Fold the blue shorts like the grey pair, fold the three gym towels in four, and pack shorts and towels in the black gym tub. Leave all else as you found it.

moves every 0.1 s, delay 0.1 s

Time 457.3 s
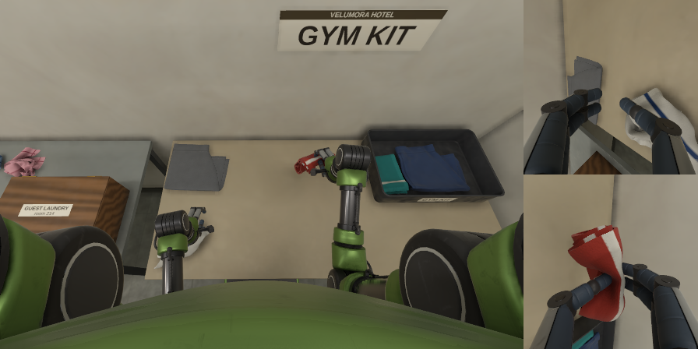C565 R555683354481568570483427566009t500493640i512519646m488520647e555654244 L441711306507579561501561421025t500521645i512480646m488480646e453643202 E500564

R489490519504511503500
R491492515504509503500
R493494511504507502500
hold
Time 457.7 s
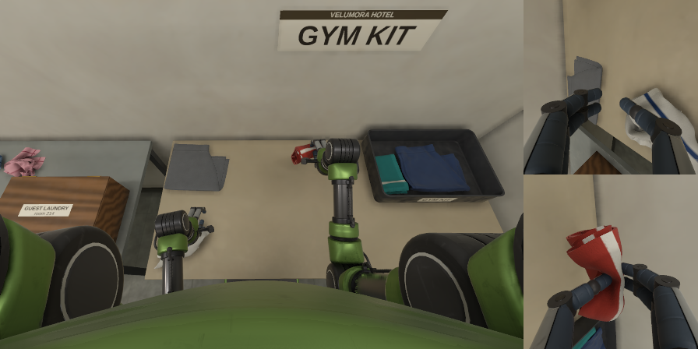C565 R550679363491563577496423563009t500493640i512519646m488520647e555654248 L441711306507579561501561421025t500521645i512480646m488480646e454643202 E500564

R498497502501502501500
hold
hold
hold
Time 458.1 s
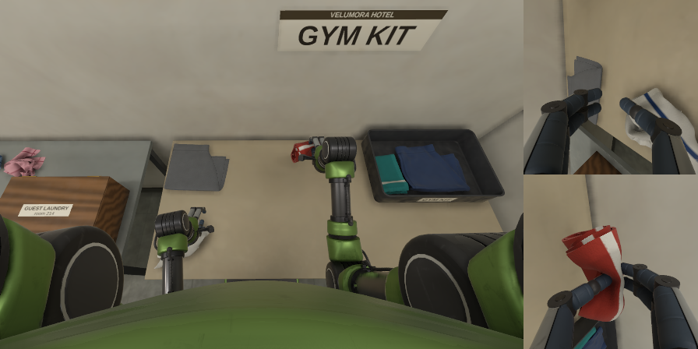C565 R549678365493562578499421562009t500493640i512519646m488520647e555654249 L441711306507579561501561421025t500521645i512480646m488480646e454643202 E500564

hold
hold
hold
hold
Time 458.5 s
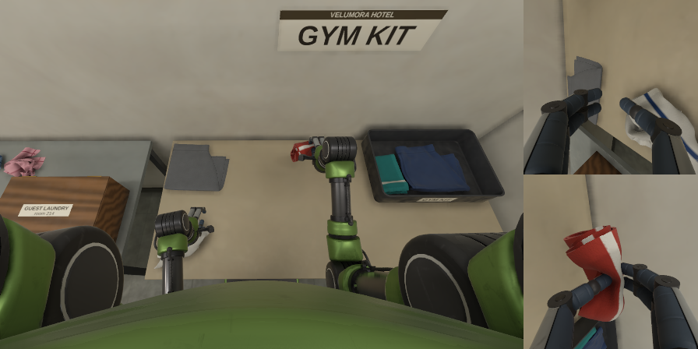C565 R549678365492562578499421562009t500493640i512519646m488520647e555654249 L441711306507579561501561421025t500521645i512480646m488480646e454643202 E500564

hold
hold
hold
hold
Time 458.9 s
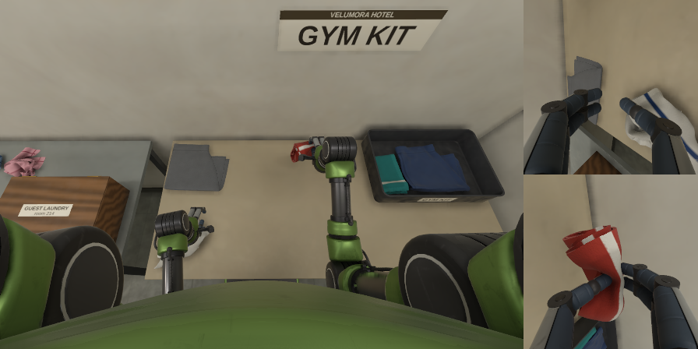C565 R549678365492562578499421562009t500493640i512519646m488520647e555654249 L441711306507579561501561421025t500521645i512480646m488480646e454643202 E500564

B500499500
B500495500
B500489500
B500482500
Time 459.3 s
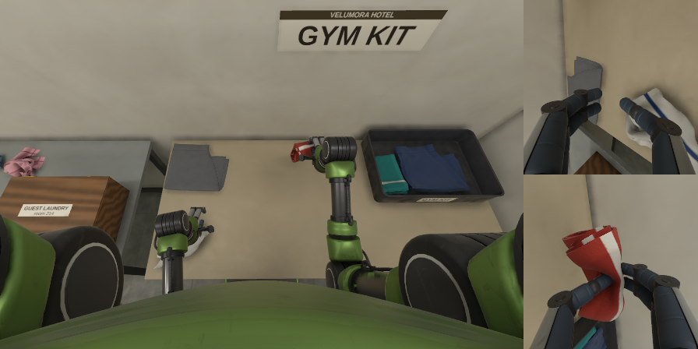C565 R549678365493562578499421562009t500493640i512519646m488520647e556654249 L442711306507579561501561421025t500521645i512480646m488480646e454643202 E500564

B501475500
B501468500
B501462500
B500457500
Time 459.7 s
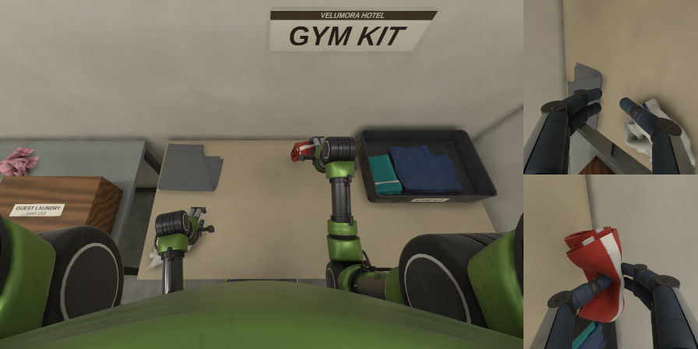C564 R553676366493562578499421562009t500493640i512519646m488520647e560652250 L445709307507579561501561421025t500521645i512480646m488480646e458641203 E500564

B500452500
B501447501
B501443501
B501439500
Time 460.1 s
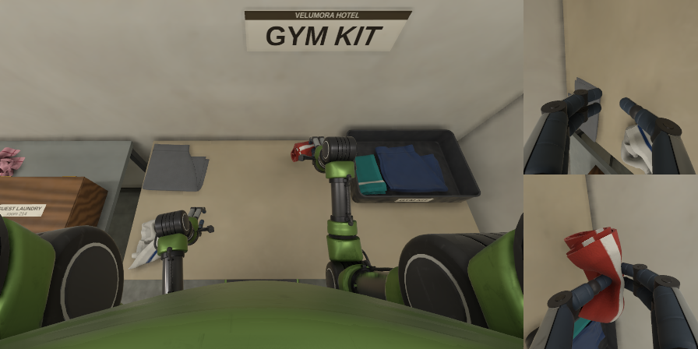C564 R554678366493562578500421562009t500493640i512519646m488520647e560654250 L446711308507579561500561421025t500521645i512480646m488480646e458643204 E500564

B501436500
B501433500
B501431500
B501429500
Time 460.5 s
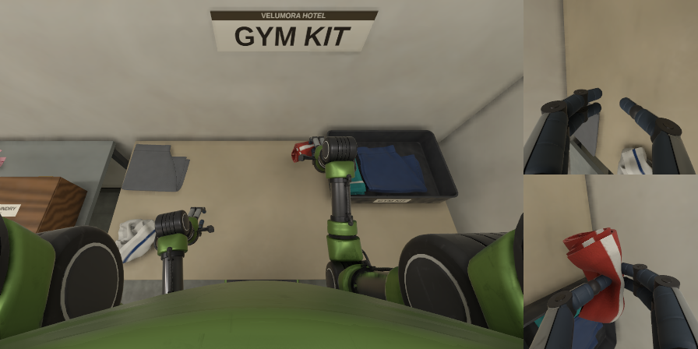C564 R553680366492562578499421562009t500493640i512519646m488520647e560655251 L445712307507579561501561421025t500521645i512480646m488480646e458644203 E500564

B501428500
B501428500
B501428500
B501429501
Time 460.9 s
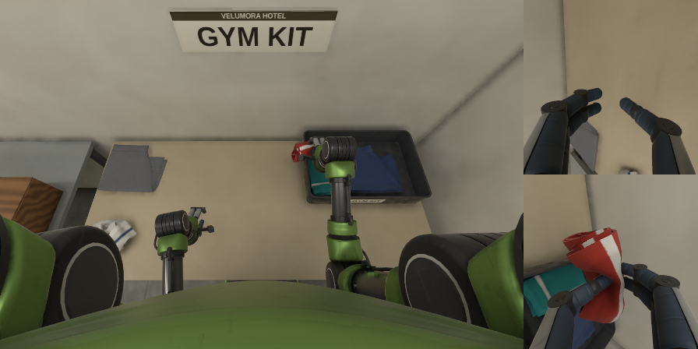C565 R554677364494562578500421562009t500493640i512519646m488520647e558652248 L445709307508579561499561421025t500521645i512480646m488480646e455641203 E500564

B501431501
B501434500
B501437500
B501440500
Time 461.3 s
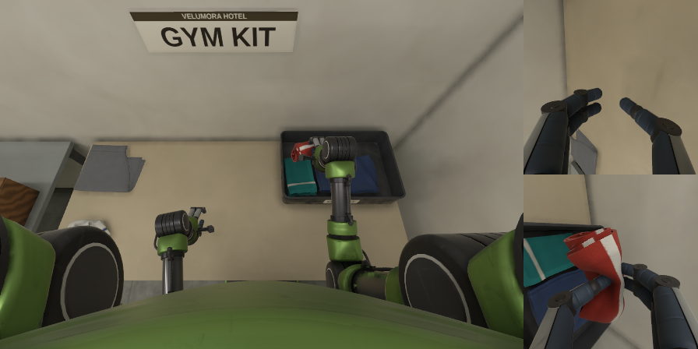C564 R549680364493562578500421562009t500493640i512519646m488520647e554656249 L440712306507579561500561421025t500521645i512480646m488480646e452645202 E500564

B501443500
B500448500
B500453501
B501459500
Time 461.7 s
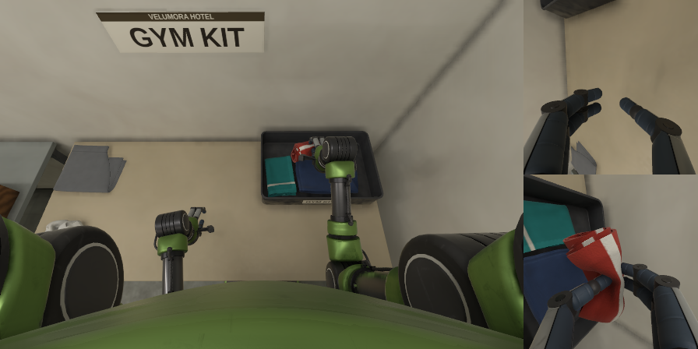C564 R551681363493562578500421562009t500493640i512519646m488520647e556657248 L443714305507579561501561421025t500521645i512480646m488480646e454646201 E500564

B501464500
B500470500
B500476500
B500483500
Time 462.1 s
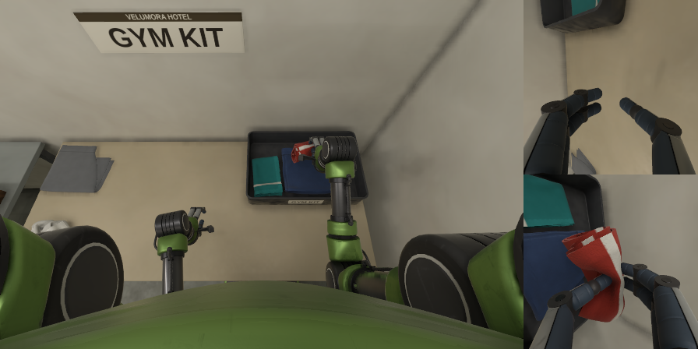C565 R548681363494562578500421562009t500493640i512519646m488520647e551657247 L438713306508579561499561421025t500521645i512480646m488480646e448646202 E500564

B500490500
hold
hold
hold
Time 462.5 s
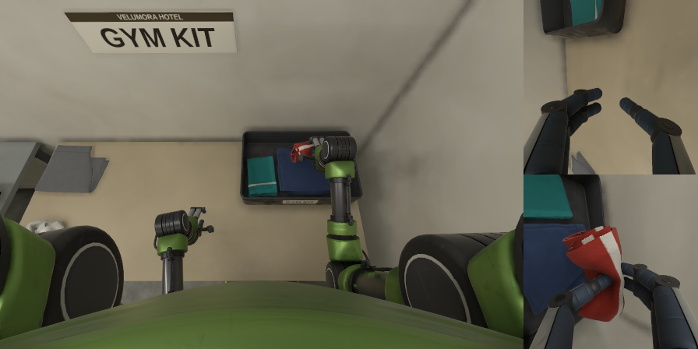C564 R551679365493562578500421562009t500493640i512519646m488520647e556655249 L442712306507579561500561421025t500521645i512480646m488480646e454644203 E500564

hold
hold
hold
hold
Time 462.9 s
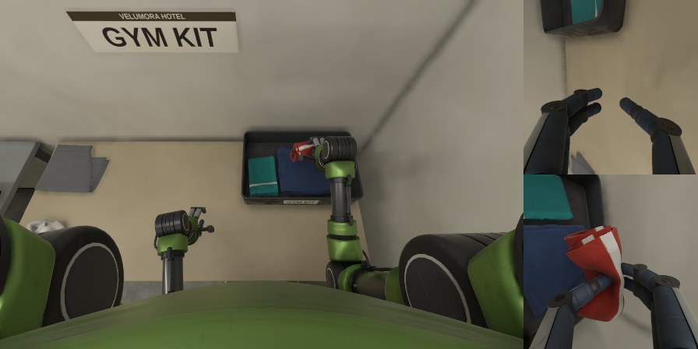C564 R554678367493562578499421562009t500493640i512519646m488520647e560653251 L446711309507579561501561421025t500521645i512480646m488480646e458642205 E500564

hold
hold
hold
hold
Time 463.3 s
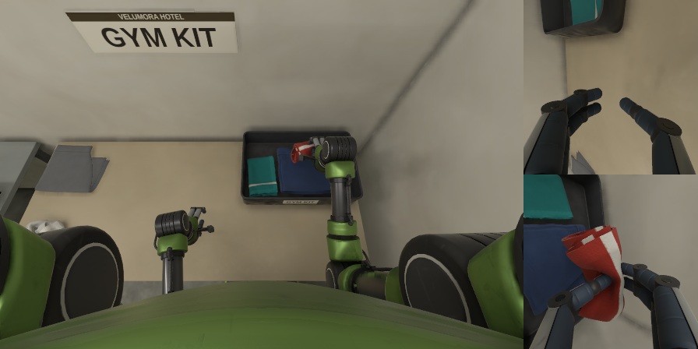C564 R553678367493562578499421562009t500493640i512519646m488520647e559653251 L445710309507579561501561421025t500521645i512480646m488480646e457643205 E500564

hold
hold
hold
hold
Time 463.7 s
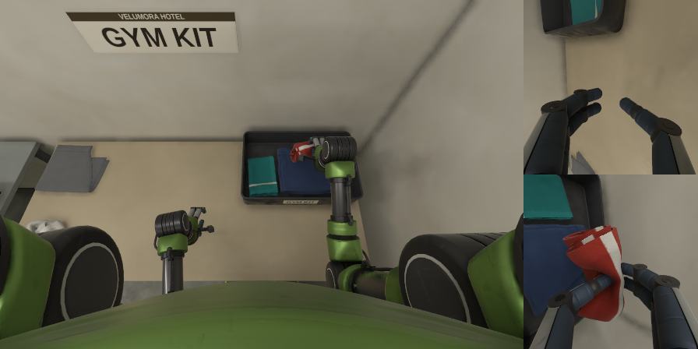C564 R554678367493562578499421562009t500493640i512519646m488520647e559653251 L445710309507579561501561421025t500521645i512480646m488480646e457643205 E500564

hold
R499500501
R499500503
R499501506
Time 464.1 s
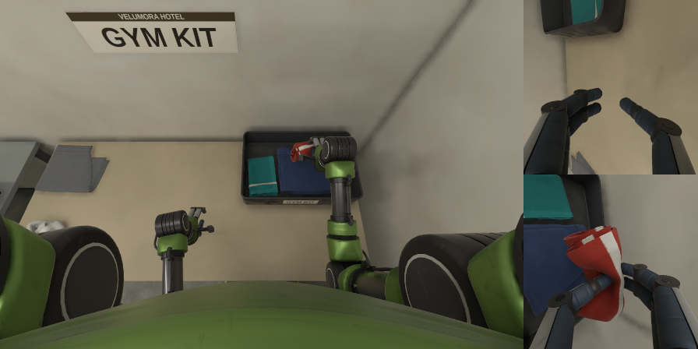C564 R554678367493562578499421562009t500493640i512519646m488520647e559653252 L445710309507579561501561421025t500521645i512480646m488480646e457643205 E500564

R499502507
R498502509
R497502510499501500500
R497503512
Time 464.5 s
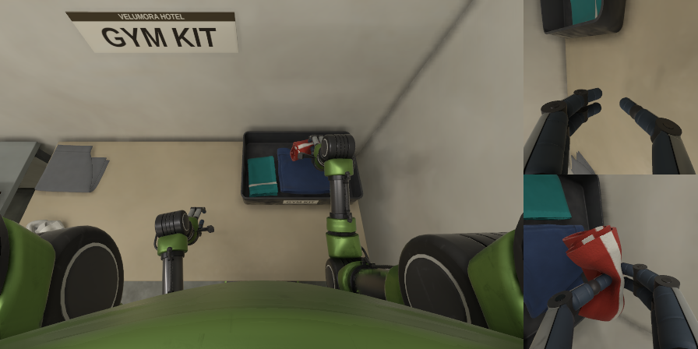C564 R553679370493562578499421562009t500493640i512519646m488520647e559653254 L445710309507579561501561421025t500521645i512480646m488480646e457643205 E500564

R497505514
R497506516499501501500
R497507517
R497507518499500501500
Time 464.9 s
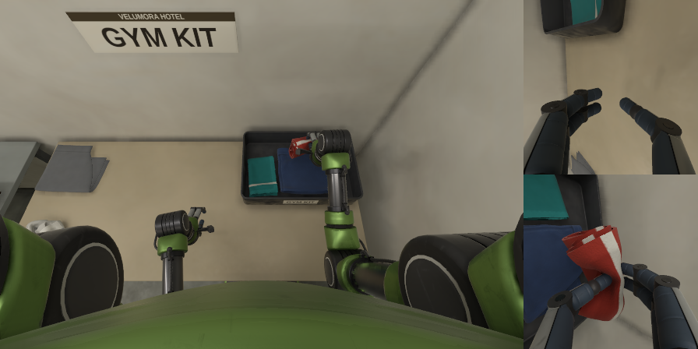C564 R552680375493563578499422563009t500493640i512519646m488520647e559653259 L445710309507579561501561421025t500521645i512480646m488480646e457643205 E500564

R497509518499500500500
R497509520499501500500
R497511520499501500500
R498511520499501501500
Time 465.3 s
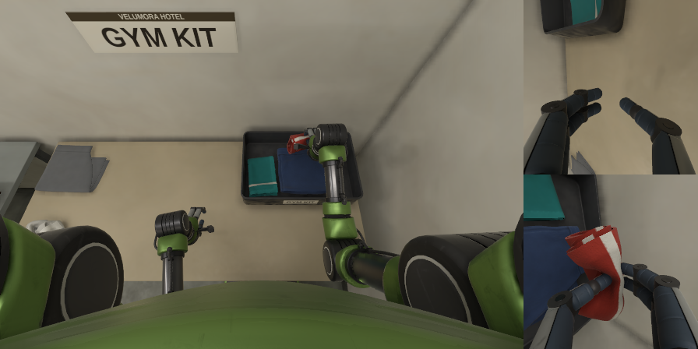C564 R551684381493564577499423564009t500493640i512519646m488520647e559652265 L445710309507579561501561421025t500521645i512480646m488480646e457643204 E500564

R498512520498501501500
R499513520
R500513521498501500500
R500514521497500500500
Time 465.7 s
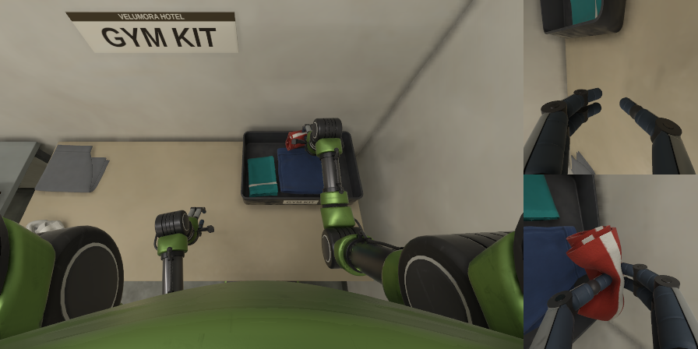C564 R550688389493565575500425566009t500493640i512519646m488520647e558650273 L445710308507579561501561421025t500521645i512480646m488480646e457642204 E500564

R501515522497500500500
R500516522497500500500
R500517521497501500500
R500518519497501501500
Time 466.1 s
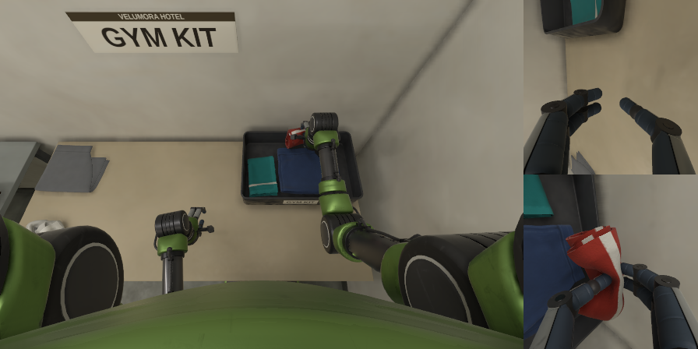C564 R550694397493568573500427568009t500493641i512519646m488520647e558647282 L445710308507579561501561421025t500521645i512480646m488480646e457642204 E500564

R500519516497501501500
R501519512
R500519508497500500500
R500521503496500500500
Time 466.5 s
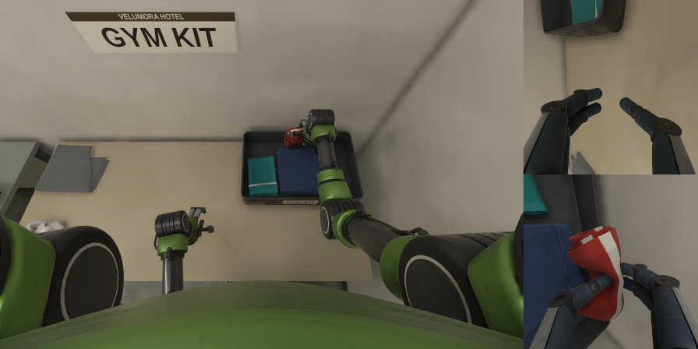C564 R550700403493570571500429571009t500493641i512519646m488520647e558644289 L445710308507579561501561421025t500521645i512480646m488480646e457642204 E500564

R500522499494500500500
R500524495494501500500
R500523493493501500500
R500523490493501500500
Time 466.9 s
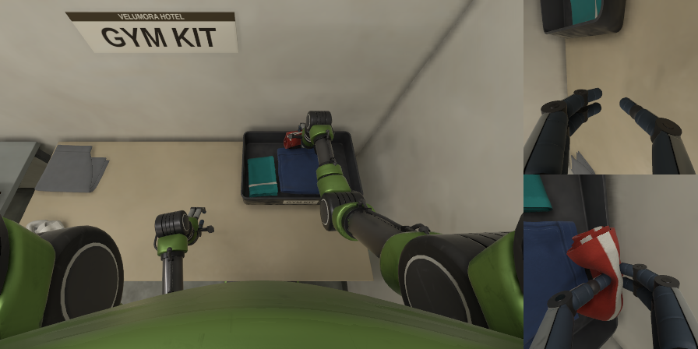C564 R550708404493574567500433574010t500492641i512519646m488520647e558641294 L445710308507579561501561421025t500521645i512480646m488480646e457642204 E500564

R500520488492500501500
R500519485492500501500
R501518483492500500500
R500517480492501500500
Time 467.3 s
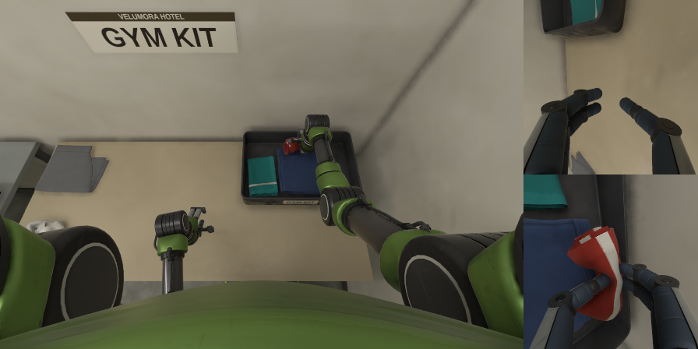C564 R550715401493579561500439579010t500492641i512519646m488519646e558640297 L445710308507579561501561421025t500521645i512480646m488480646e457642204 E500564

R500515479492501500500t500522487
R500515478491501500500
R500515478491500500500
R500514478492500500500
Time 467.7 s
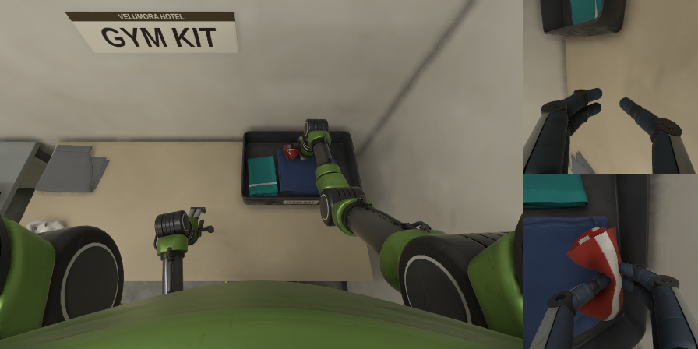C564 R550721394493584553500447585010t500492642i512518646m488519646e557640296 L445710308507579561501561421025t500521645i512480646m488480646e457642204 E500564

R500514478492500500500
R500513478492500500500
R500513477492500500500
R500512477492500500500
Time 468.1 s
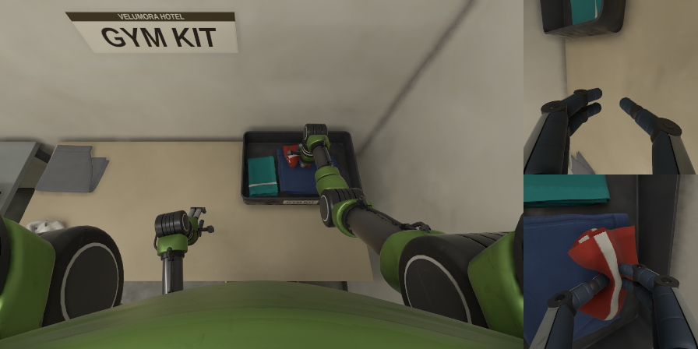C564 R550727386493590544500456590010t500491642i512518645m488519646e557640296 L445710308507579561501561421025t500521645i512480646m488480646e457642204 E500564

R500511476492500500500
R500509476493500500500
R500507474493500500500
R500506472494500500500
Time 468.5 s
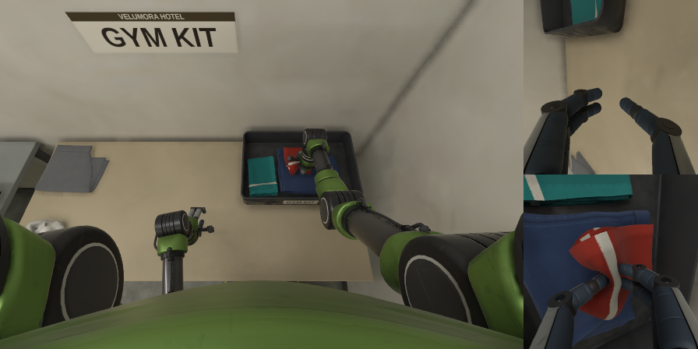C564 R550732378493593536500464593010t500491642i512518645m488518646e557641294 L445710308507579561501561421025t500521645i512480646m488480646e457642204 E500564

R500504471495500500500
R500504473496501500500
R500503476496501500500
R500504482496500500500
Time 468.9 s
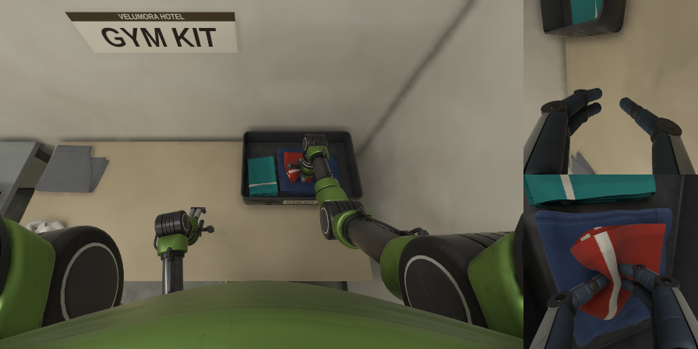C564 R550734368494595530500470595010t500491642i512518645m488518646e558645288 L445710308507579561501561421025t500521645i512480646m488480646e457642204 E500564

R500504488496500500500
R500506493496500500500
R500507497
R500508499497500500500
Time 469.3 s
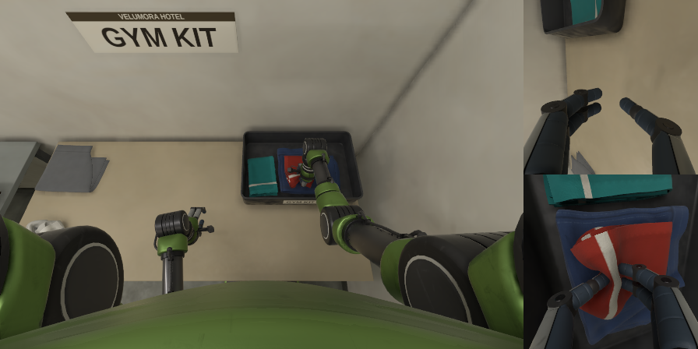C564 R550736364494596526500474597010t500491642i512518645m488518646e558646286 L445710308507579561501561421025t500521645i512480646m488480646e457642205 E500564

R500508500
R500508500498500500500
R500507500498500500500
R500504500
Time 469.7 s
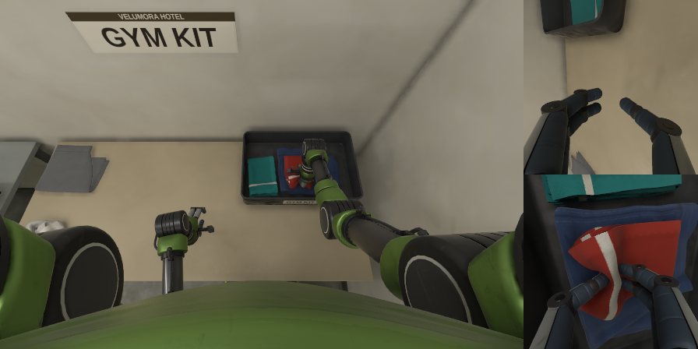C564 R550739364494597524500476597010t500491642i512518645m488518646e558644289 L445710308507579561501561421025t500521645i512480646m488480646e457642204 E500564

hold
hold
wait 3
R501500498
hold
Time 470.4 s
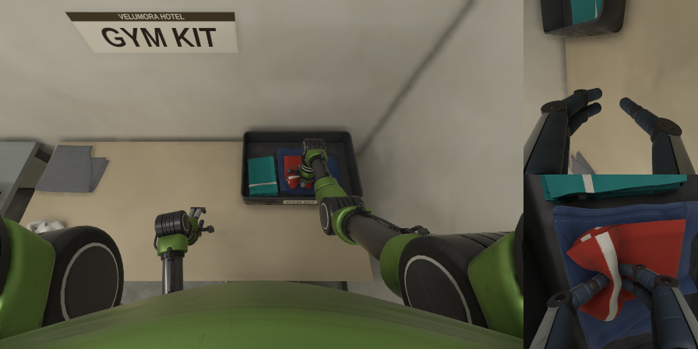C564 R550740364494597523500477597010t500491642i512518645m488518646e557643291 L445710308507579561501561421025t500521645i512480646m488480646e457642204 E500564

hold
R501499499
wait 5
R500503501498500500500
R500507503497501500500
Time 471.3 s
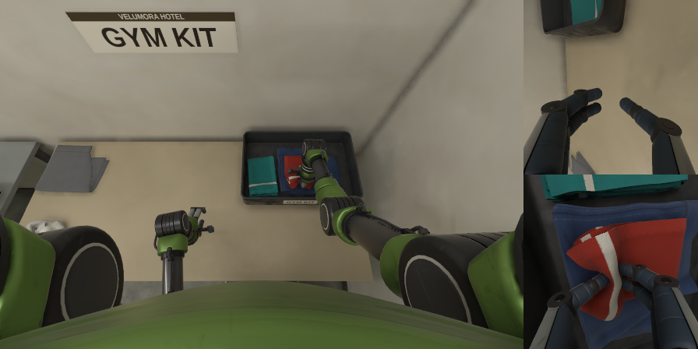C564 R551740364494597522500477597010t500491642i512518645m488518646e558643291 L445710308507579561501561421025t500521645i512480646m488480646e457642204 E500564

R501510506496501500500
R501510506496501499500
hold
hold
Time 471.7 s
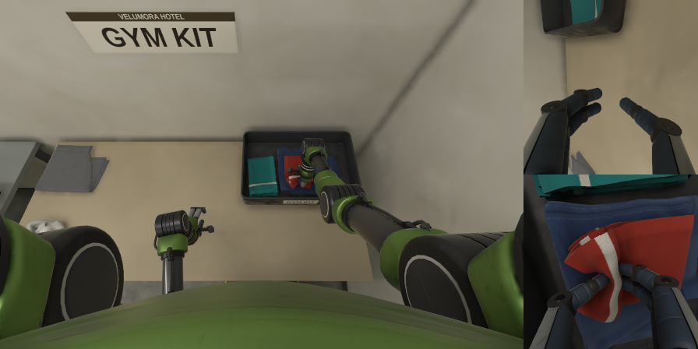C564 R551743366494598519500481598010t500491642i512518645m488518645e557638300 L445710309507579561501561421025t500521645i512480646m488480646e457642205 E500564

R500501498499500500500
hold
hold
hold
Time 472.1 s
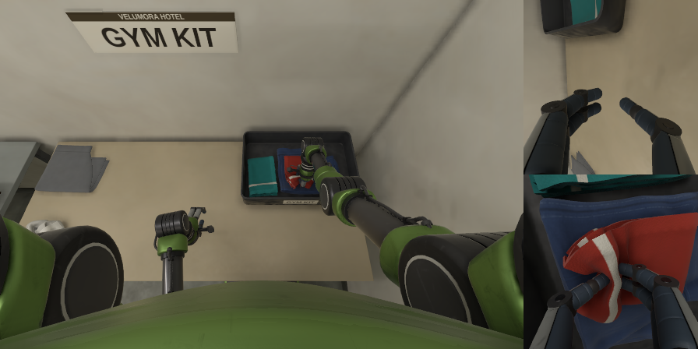C564 R551744366495598517500483598010t500491642i512518645m488518645e557636303 L445710308507579561501561421025t500521645i512480646m488480646e457642204 E500564

hold
R500499499
R500499499
hold
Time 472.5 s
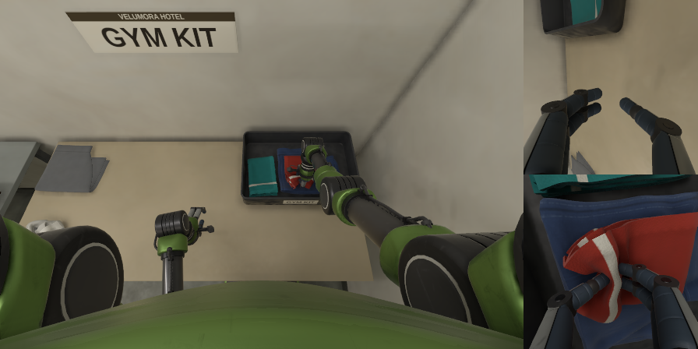C564 R551744366495598517500483598010t500491642i512518645m488518645e557636303 L445710308507579561501561421025t500521645i512480646m488480646e457642204 E500564

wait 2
Rt500515491i500485494m500483493
Rt500495500i500501499m500500499
Rt500476503i500515501m500515501
Rt500473503i500519501m500518501
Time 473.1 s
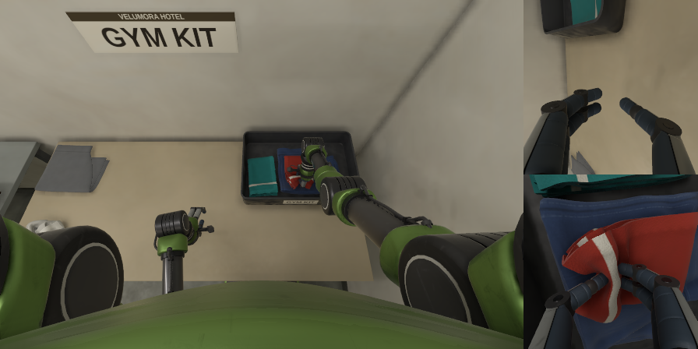C564 R551743366495598517500483598015t500487642i512519645m488519645e557636303 L445710308507579561501561421025t500521645i512480646m488480646e457642204 E500564

Rt500474502i500519501m500519501
Rt500481500i500514500m500514500
Rt500488500i500510501m500510500
Rt500500501i500503500
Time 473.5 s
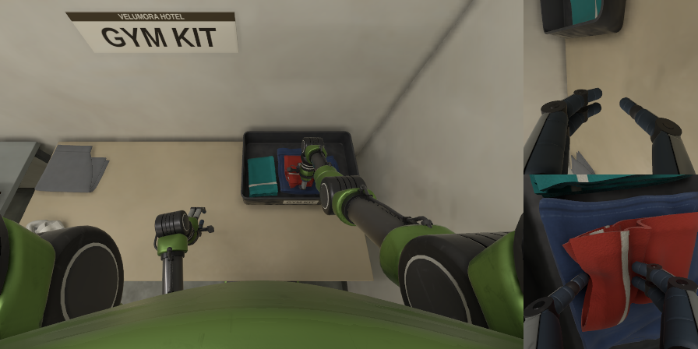C564 R551744366495598517500483599064t500458645i512539646m488538646e557636303 L445710308507579561501561421025t500521645i512480646m488480646e457642204 E500564

Rt500509500i500494500m500496500
Rt500524496i500482498m500482498
Rt500503500i500496500m500495500
Rt500509499i500492500m500492500
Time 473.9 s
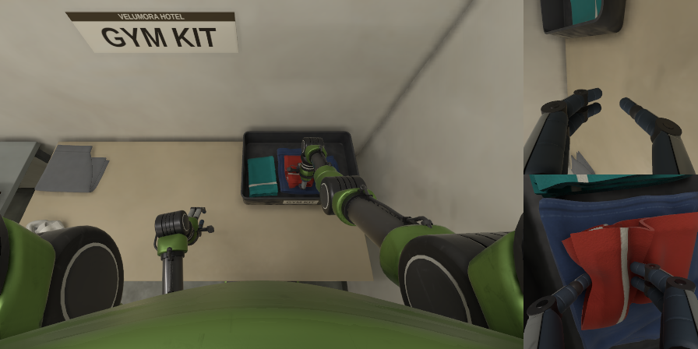C564 R551744366495598517500483599044t500470644i512531646m488532646e557636303 L445710308507579561501561421025t500521645i512480646m488480646e457642204 E500564

Rt500516496i500486498m500487498
Rt500517496i500486498m500487498
Rt500509499i500492499m500492499
Rt500501501i500497500
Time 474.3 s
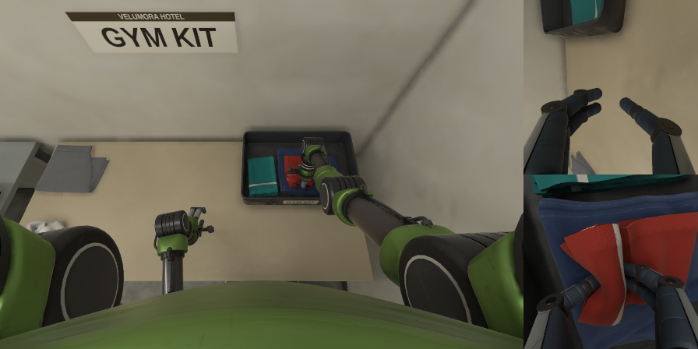C564 R551744366495598517500483599022t500482642i512521645m488522645e557636303 L445710308507579561501561421025t500521645i512480646m488480646e457642204 E500564

Rt500499502i500499501m500499501
Rt500498502i500500501m500500501
R500496499502500500500
R499491499504500501500
R499482498507499501500
R500474497510499501500
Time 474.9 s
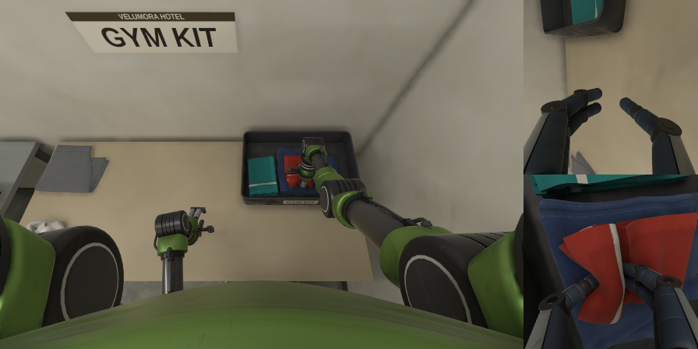C564 R551743366494598519500481598026t500479645i512522646m488522646e557638300 L445710308507579561501561421025t500521645i512480646m488480646e457642204 E500564

R502465494512499501500t500499500
R504459491514500501500
R506456488514500500500
R509456485515500500500
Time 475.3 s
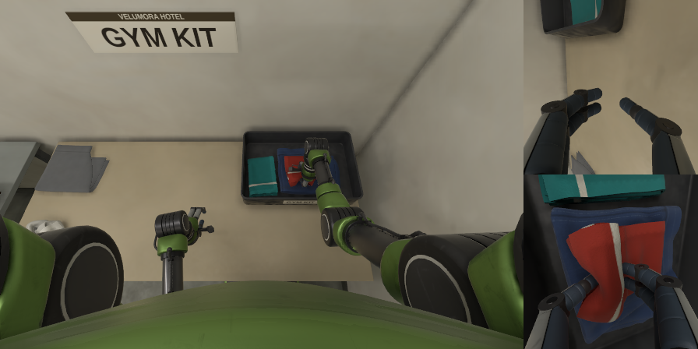C564 R551734365493595529500471596027t500478645i512522646m488522646e558647282 L445710308507579561501561421025t500521645i512480646m488480646e457642204 E500564

R512459483514500500500
R513464480514500500500
R514469478512500500500i500500501
R514473475511500500500
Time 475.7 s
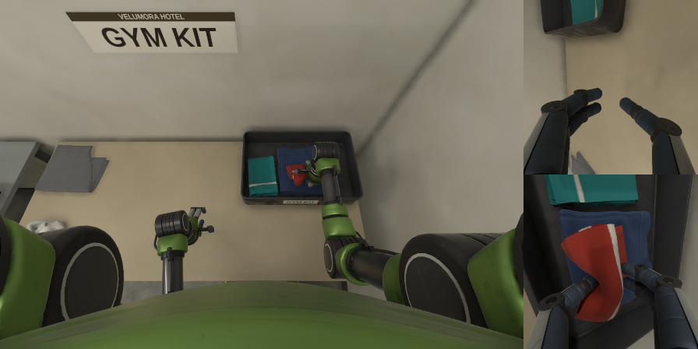C564 R555718360493588546500454589028t500477645i512522646m488522646e559652264 L445710308507579561501561421025t500521645i512480646m488480646e457642204 E500564

R515476472510500500500
R515478468509500500500
R516481463508500500500t500498501i500502500m500502501
R517484459508500500500t500489501i500511500m500511501
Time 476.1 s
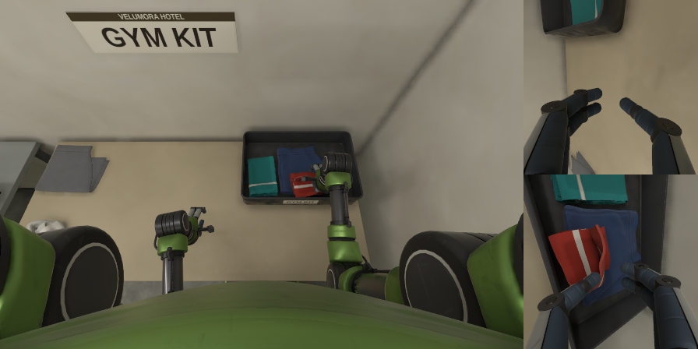C564 R560709351493582557500443582027t500477645i512522647m488522646e559654248 L445710309507579561501561421025t500521645i512480646m488480646e457643205 E500564

R515488462507500500500t500486500i500514499m500514500
R510493475m500511500
R504497489
Rt500498500
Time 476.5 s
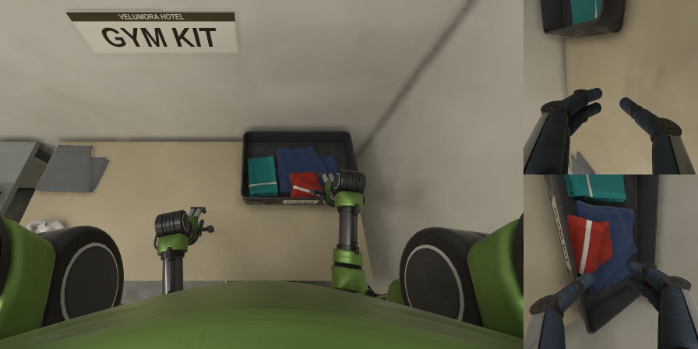C564 R565704339492577563500437577051t500465645i512533646m488533647e557652233 L445710309507579561501561421025t500521645i512480646m488480646e457643205 E500564

Ri500501500
hold
hold
L504498501500502500500t500504500i500496500m500496500
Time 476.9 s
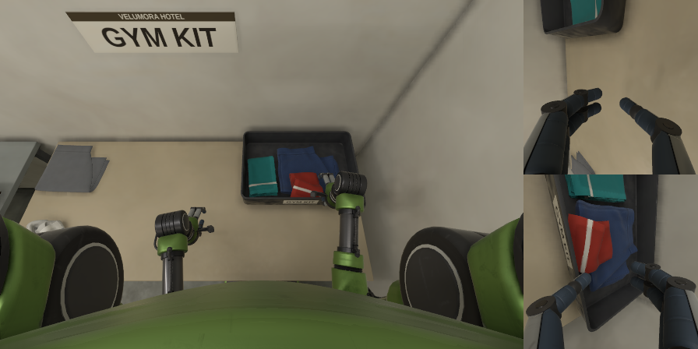C564 R565704339492577563500436577055t500463645i512536646m488535647e557652232 L445710309507579561501561421025t500521645i512480646m488480646e457643205 E500564

L508497504501504500500t500506500i500494500m500494500
L514495509501507500500
L518494512501510500500
L523493516502513501500
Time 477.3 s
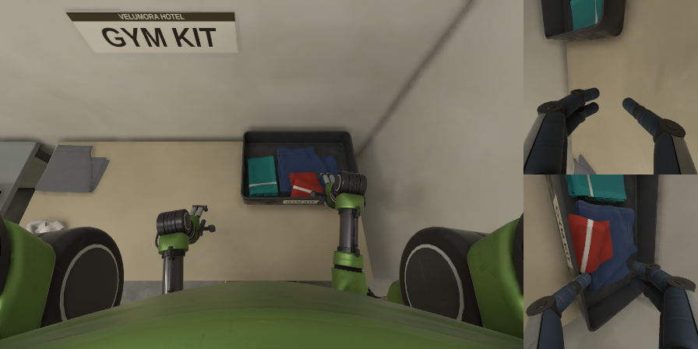C564 R565704339492577563500436577055t500463645i512536646m488535647e557652232 L448710310509578561498562421034t500526646i512475646m488475646e455643205 E500564

L528493519502515501500
L533493521503518501500
L536493523503520500500
L538494523503521500500
